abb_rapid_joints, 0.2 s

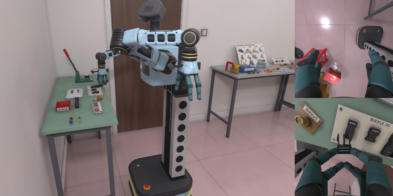R joints 89 101 -102 119 85 -79 91, 338 -440 77, 0 1 -100, 30 -95 -1, 27, tips 18 -21 131, 19 23 131, -19 6 126, -19 -7 126. L joints 115 8 61 129 -124 -92 -54, 76 496 296, 0 0 -100, 0 -100 0, 112, tips 19 66 131, 19 -66 131, -19 -66 131, -19 66 131. Torso joints 656. Base. Camera 483 1254 590, -27 -89 -36, -96 29 0
T_ROB_R: MoveAbsJ [89.3,100.8,-101.8,118.8,84.7,-79.0,90.9], vmax, fine, tool0;
T_ROB_R: g_MoveTo 27.2;
T_ROB_R: Set_thumb [18.4,-20.7,130.6];
T_ROB_R: Set_index [18.6,22.7,131.0];
T_ROB_R: Set_middle [-18.6,6.4,126.0];
T_ROB_R: Set_ring [-18.6,-6.5,125.9];
T_ROB_L: MoveAbsJ [114.5,8.3,61.2,128.9,-124.4,-92.4,-54.3], vmax, fine, tool0;
T_ROB_L: g_MoveTo 111.7;
T_ROB_L: Set_thumb [18.6,66.1,131.0];
T_ROB_L: Set_index [18.6,-66.2,131.0];
T_ROB_L: Set_middle [-18.6,-66.2,131.0];
T_ROB_L: Set_ring [-18.6,66.1,131.0];
Set_torso [656.0];
Set_base [0.0,0.0,0.0];

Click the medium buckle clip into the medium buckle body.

T_ROB_R: MoveAbsJ [88.2,103.3,-105.1,108.6,85.1,-74.0,94.5], vmax, fine, tool0;
T_ROB_R: g_MoveTo 12.3;
T_ROB_R: Set_thumb [18.4,-7.5,126.6];
T_ROB_R: Set_index [18.6,1.3,123.7];
T_ROB_R: Set_middle [-18.6,2.9,124.5];
T_ROB_R: Set_ring [-18.6,-3.0,124.4];
T_ROB_L: MoveAbsJ [114.5,8.3,61.2,129.0,-124.3,-92.4,-54.3], vmax, fine, tool0;
Set_base [0.1,0.0,0.0];
